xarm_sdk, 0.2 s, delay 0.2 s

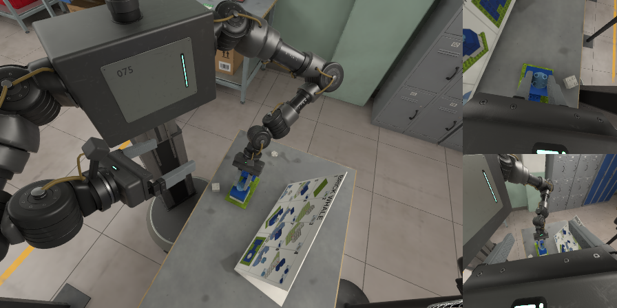R 338 -80 1328, -19 93 -31, 94 26 22, 110. L 314 156 895, 25 -52 -82, -90 -43 0, 30. Base. Camera 620 -146 1715, -45 36 -82, 60 80 3
right.set_servo_cartesian([337.8, -80.0, 1328.4, 144.7, -67.5, 138.8])
right.set_gripper_position(850)
left.set_servo_cartesian([314.0, 156.2, 894.8, 179.7, -35.1, -64.2])
left.set_gripper_position(232)
base.move(0.0, 0.0, 0.0)

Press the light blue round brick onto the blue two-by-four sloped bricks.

right.set_servo_cartesian([337.7, -79.9, 1328.4, 144.6, -67.5, 138.9])
left.set_servo_cartesian([314.6, 156.2, 889.3, 179.7, -35.1, -63.7])
left.set_gripper_position(1)
